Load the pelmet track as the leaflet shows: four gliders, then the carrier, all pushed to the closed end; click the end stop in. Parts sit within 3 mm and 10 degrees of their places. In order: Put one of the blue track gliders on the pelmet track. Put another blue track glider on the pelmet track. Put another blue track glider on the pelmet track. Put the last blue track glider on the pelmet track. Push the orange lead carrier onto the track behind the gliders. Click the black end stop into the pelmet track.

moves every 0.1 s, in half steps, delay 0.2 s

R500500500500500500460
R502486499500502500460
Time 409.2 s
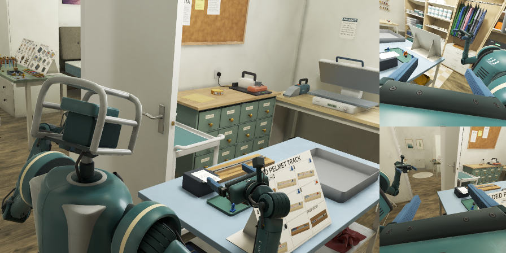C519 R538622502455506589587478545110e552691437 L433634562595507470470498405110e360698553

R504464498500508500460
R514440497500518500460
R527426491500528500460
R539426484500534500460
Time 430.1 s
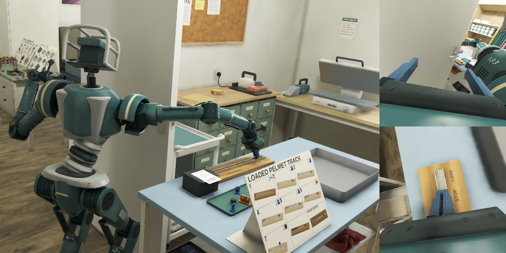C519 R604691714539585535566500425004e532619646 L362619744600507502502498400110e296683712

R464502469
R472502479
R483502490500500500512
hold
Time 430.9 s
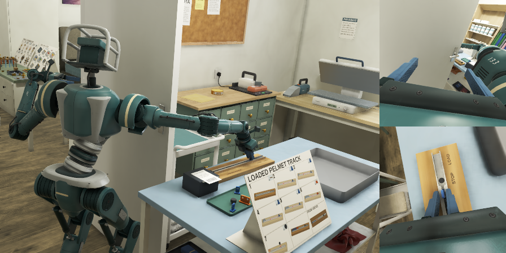C519 R596691706540585534566500425016e530628629 L362619744600507502502498400110e296683712

hold
hold
R500498500
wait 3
R500476500500500500518
R492452501499502503500
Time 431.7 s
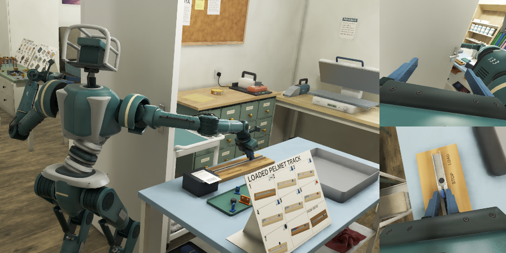C519 R596691706539585534566500425016e530628629 L362619744600507502502498400110e296683712

R466436501497510503500
R441430498497518503500
R431428485497522503500
R430432466497522503500
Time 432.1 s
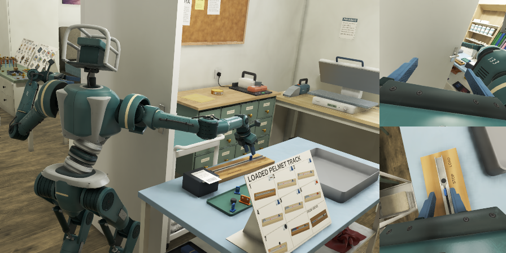C519 R593683706539586533564500423034e529632626 L362619744600507502502498400110e296683712

R431442448497522503500
R433452432496522506500
R440462421496522506500
R445472412496522506500
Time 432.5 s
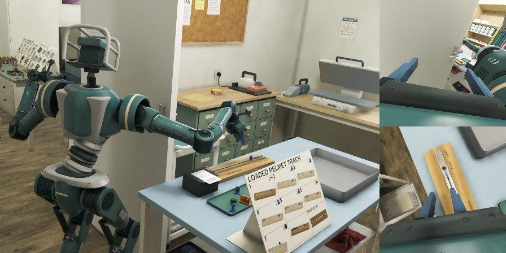C519 R578668700542587525551500414034e526645621 L362619744600507502502498400110e296683712

R453484405496524506500e470534463
R457490399497524508500e465516447
R462498397497522508500e460508439
R470506395496522506500e453504433
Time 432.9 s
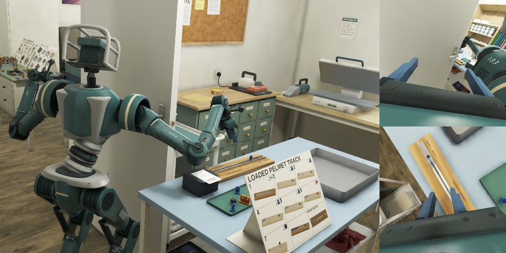C519 R567662682542589517536501407034e520656616 L362619744600507502502498400110e296683712

R478516394496522506500e446502431
R486520396497522508500e443510441
R493530397499522507500
R503540402498522505500
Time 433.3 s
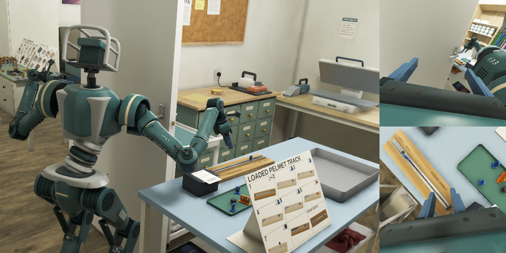C519 R560663660540591509521500402034e510658602 L362619744600507502502498400110e296683712

R513550406498522505500
R524558415498522505500
R535566427499522507500
R543570441500520506500
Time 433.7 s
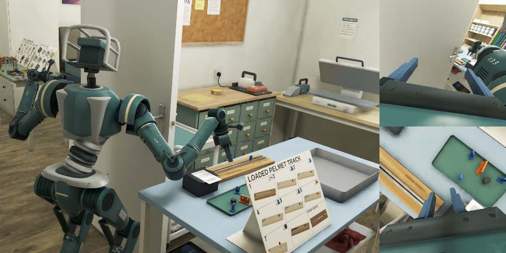C519 R560671639537593502504500400034e497664594 L362619744600507502502498400110e296683712

R542562461500516504500
R534548477499514503500
R520526492
hold
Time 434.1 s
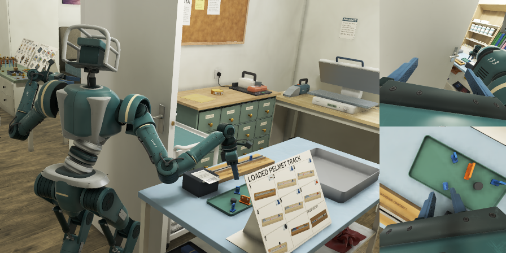C519 R568685626532595497490500401034e493666592 L362619744600507502502498400110e296683712

hold
hold
R498508501500502500492
R496518502500506500500
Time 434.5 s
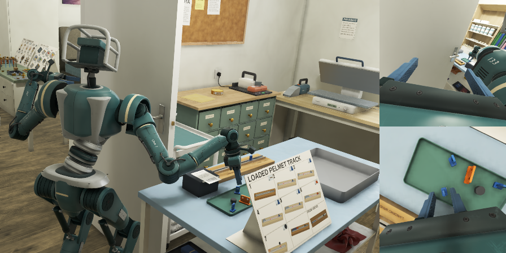C519 R571688624532595495487500401034e494666593 L362619744600507502502498400110e296683712

R496530502
R496538502
R500536500
R500526500
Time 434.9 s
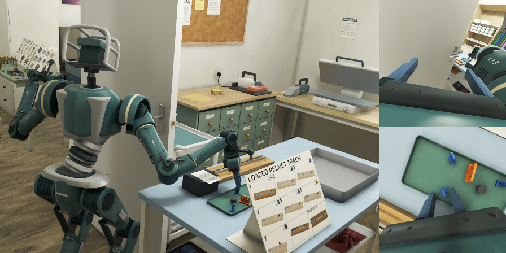C519 R570692625532595494484499401034e492668593 L362619744600507502502498400110e296683712

R500514500
hold
hold
R500500500502500499474
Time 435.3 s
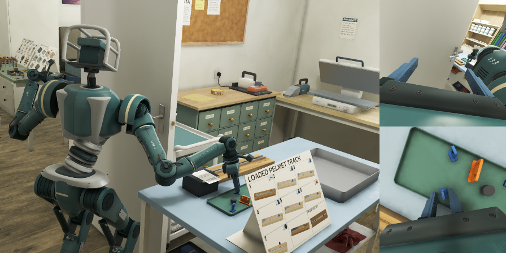C519 R570697625532595494484500401026e491669593 L362619744600507502502498400110e296683712

hold
hold
hold
hold
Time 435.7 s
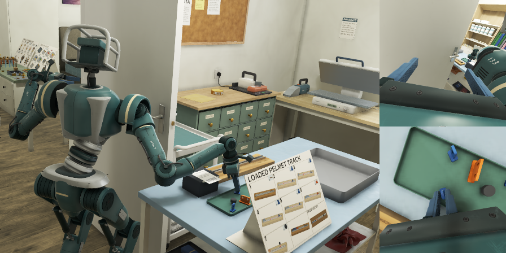C519 R570697625532595495484500401008e490670593 L362619744600507502502498400110e296683712

hold
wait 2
R500476500
R503452507500496500500
R513442536498488501500
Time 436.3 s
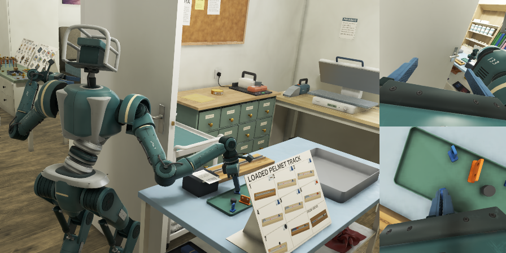C519 R570697625532595495484500401004e490670593 L362619744600507502502498400110e296683712

R525448566498478501500
R535460585500474500500
R536472593500472500500
R538480599500472500500
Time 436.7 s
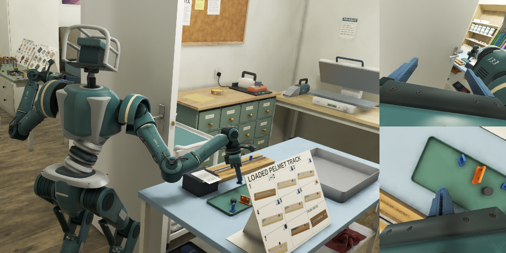C519 R573687632532595497493500400004e498665595 L362619744600507502502498400110e296683712

R538484599502472499500
R538488599502472499500
R538490599502472499500
R539492601500472500500
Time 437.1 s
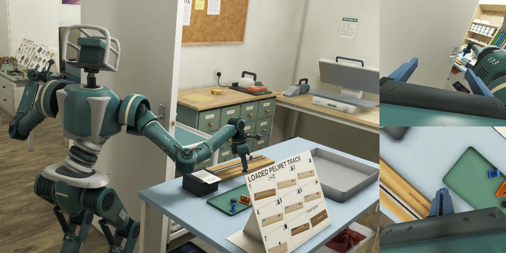C519 R581682653532595504513500401004e511657604 L362619744600507502502498400110e296683712

R538494599502472499500
R538496599501472497500
R538496599502472499500
R538498599502472499500
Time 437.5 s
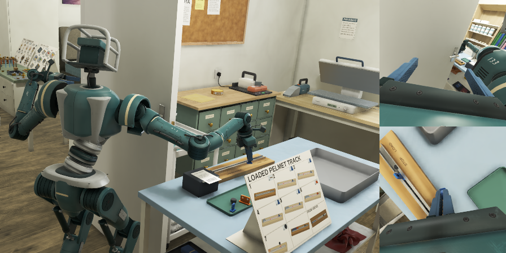C519 R589680674530595510533500406004e523646615 L362619744600507502502498400110e296683712

R537498597502472499500
R539502596500474500500e518410612
R539504594500474500500e509436628
R531510582502476499500e502468616
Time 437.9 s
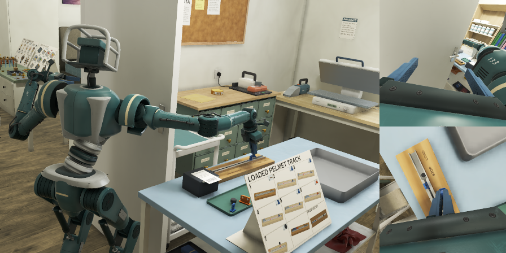C519 R597680695527595516552500414004e531625631 L362619744600507502502498400110e296683712

R523510562502482499500e496494590
R514524533502490499500e496508554
R505536511e501512523
R502528499e500506506
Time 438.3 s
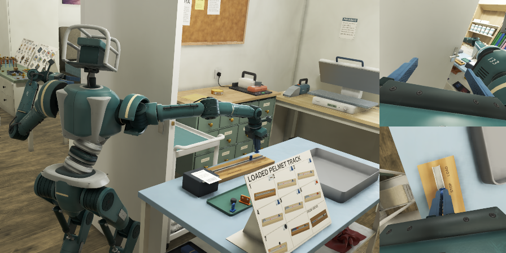C519 R604681712524595521565500424004e532617656 L362619744600507502502498400110e296683712

hold
hold
hold
R497506499
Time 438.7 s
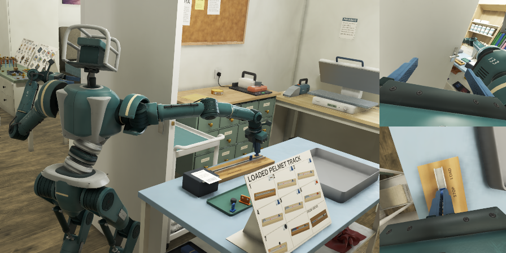C519 R605686714524595522566500425004e531618659 L362619744600507502502498400110e296683712

R496510500500502500500
R497512499e499496503
R499510498e499494507
R500508500e500500504
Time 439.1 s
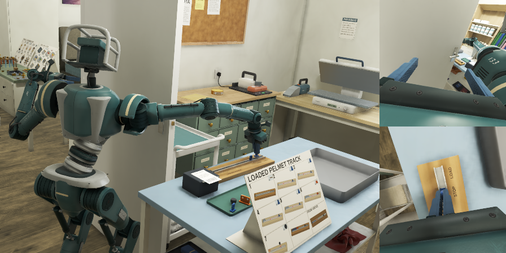C519 R604687714525595521566500425004e532618658 L362619744600507502502498400110e296683712

R500508500e501504502
R499510498e501502502
R500510500e500502504
R500512500e499500509
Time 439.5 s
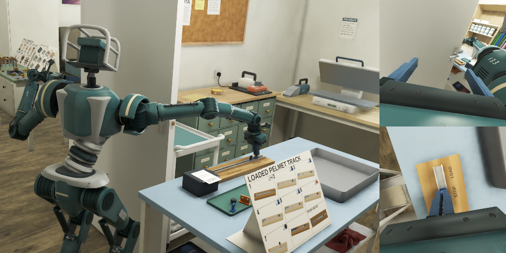C519 R604689714525595521566500425004e531618659 L362619744600507502502498400110e296683712

R500516500e499502509
R500510500e502504504
Re499498503
hold
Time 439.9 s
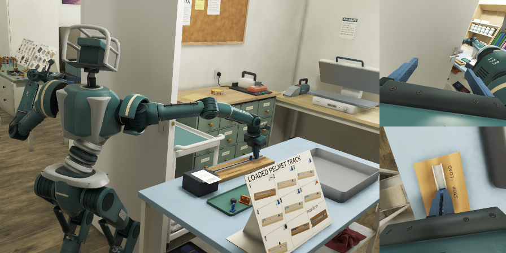C519 R604692714525595521566500425004e531618661 L362619744600507502502498400110e296683712

hold
R500504500
R500506500
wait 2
R486504486
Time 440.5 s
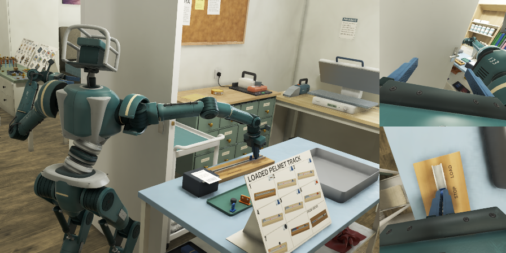C519 R604692714525594522566500425004e531618661 L362619744600507502502498400110e296683712

R472504475
R462504466
R463504468
R471504477
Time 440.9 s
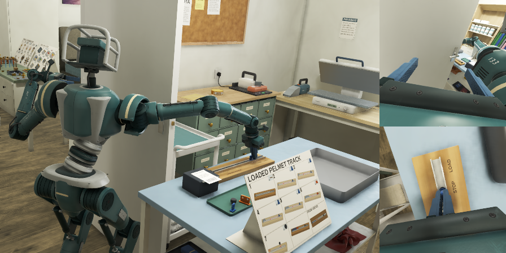C519 R600692710525594522566500425004e531615656 L362619744600507502502498400110e296683712

R484504487499500503512e496488484
R493506492e498494496
R497504497
hold
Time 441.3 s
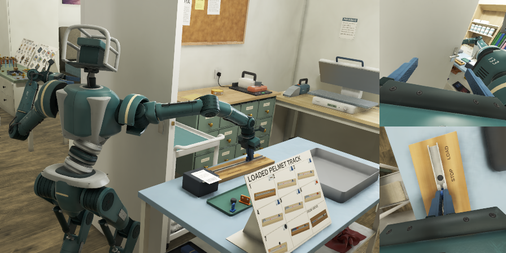C519 R595693706524595521566500425010e531612647 L362619744600507502502498400110e296683712

hold
hold
R500476500500500500518
R500452494499502498500
R499446470501508497500
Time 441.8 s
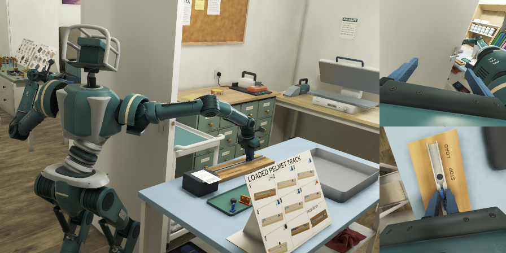C519 R595692706524595521566500425017e531612647 L362619744600507502502498400110e296683712

R496458443503514497500e483462447
R496470422505518496500e475450445
R495474409504522494500
R494482401502522495500
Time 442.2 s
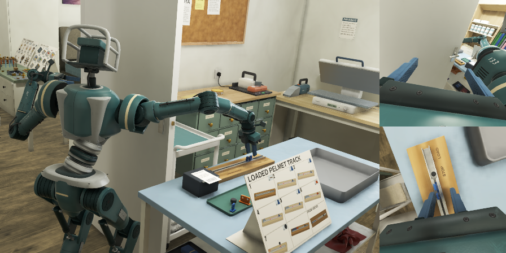C519 R595682698528594521560500420034e529606639 L362619744600507502502498400110e296683712

R496488394502522495500
R494492390502524495500
R493496388502524495500
R494498390500524496500
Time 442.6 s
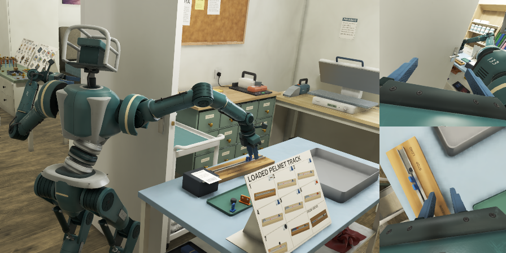C519 R594678676535592519546500411034e521596628 L362619744600507502502498400110e296683712

R495500392500524496500
R495502392502524495500
R494506390501522493500
R492508391500522494500
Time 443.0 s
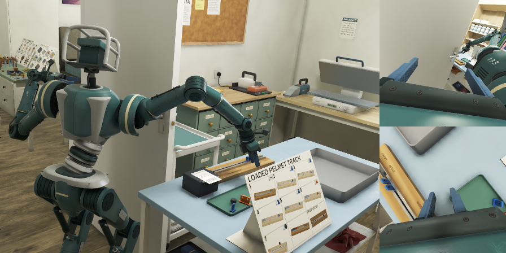C519 R592678653542590513530500405034e514588620 L362619744600507502502498400110e296683712

R493512393500524494500
R496516394500524494500
R494524395500524494500
R495530407500520494500
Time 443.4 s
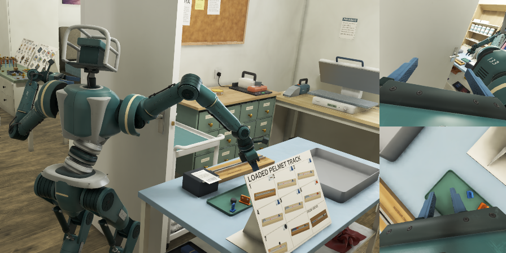C519 R591680630548588506513500401034e508585613 L362619744600507502502498400110e296683712

R496536432500516496500
R498532462499512498500
R500518485499506498500
hold
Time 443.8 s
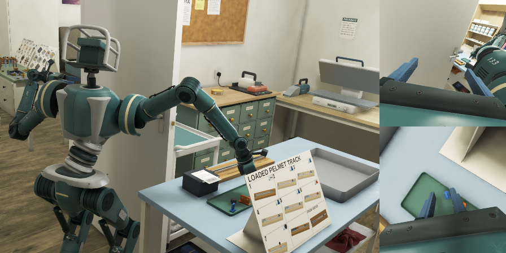C519 R590687612552586500499500400034e507588609 L362619744600507502502498400110e296683712

hold
R498500501
hold
hold
R499502503500492500492
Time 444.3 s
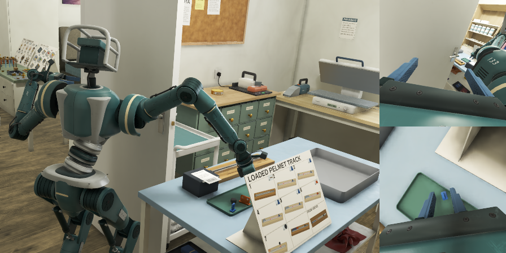C519 R590688611552585499498500400034e508588610 L362619744600507502502498400110e296683712

R498508505500486500500
R500522504500488500500
R498536501
R500536500
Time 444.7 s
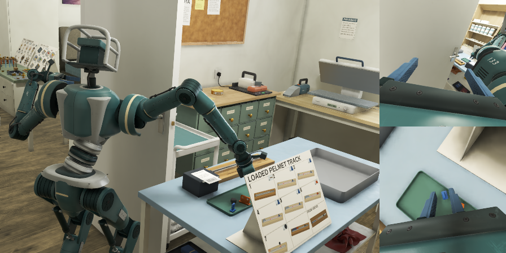C519 R590689612552585502503500400026e507590608 L362619744600507502502498400110e296683712

R500528500
R500514500
hold
hold
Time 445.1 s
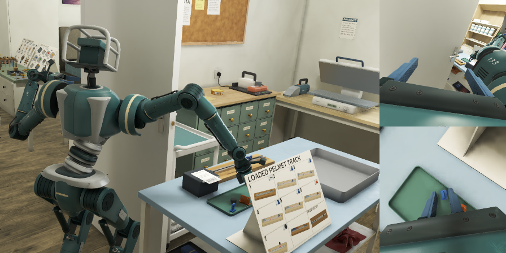C519 R590695612552585503505500400026e510594608 L362619744600507502502498400110e296683712

R500500500500500500474
hold
hold
hold
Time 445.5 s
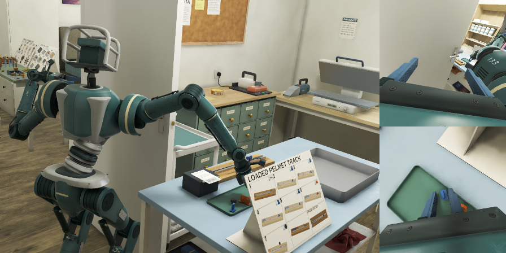C519 R590696612552585503505500400022e510594608 L362619744600507502502498400110e296683712

hold
hold
hold
hold
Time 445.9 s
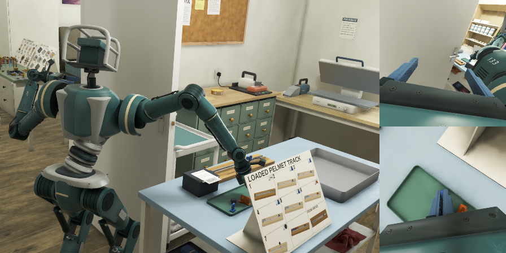C519 R590696612552585503505500400004e510594608 L362619744600507502502498400110e296683712

R500478500
R500456506500498500500
R507452538500492500500
R511464575500486500500
R514476593500482500500
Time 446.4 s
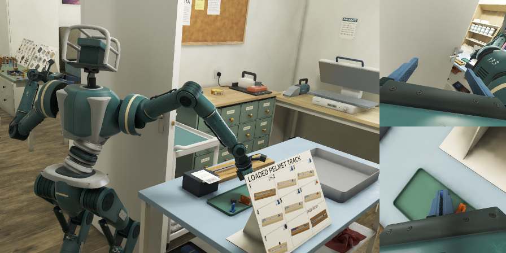C519 R590690613552585503506500400004e508592607 L362619744600507502502498400110e296683712

R514484598500480500500
R515488600501480502500e519502525
R515490600503482501500e521506526
R515492600502482499500e522508528
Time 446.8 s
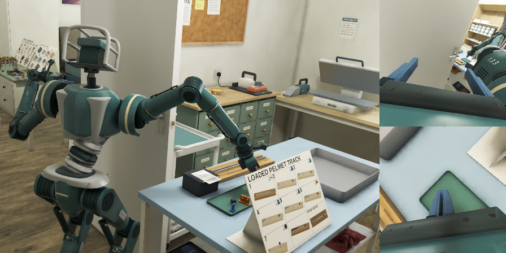C519 R593685633551585510520499402004e510588614 L362619744600507502502498400110e296683712

R515494600499482498500
R515494600500482500500
R515494600500480500500
R515492600502480499500
